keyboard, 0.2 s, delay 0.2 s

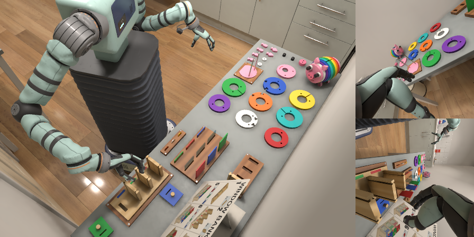R -164 849 357, 56 71 -43, 63 -3 78, 25, tips 13 20 104, 17 58 105, 4 58 105. L 97 883 1043, 0 100 0, -96 0 28, 81, tips 13 10 103, 18 -89 104, 3 -90 105. Base. Camera 1023, -2 82 57, 100 3 0

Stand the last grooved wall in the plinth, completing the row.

R> d47 r5 w7
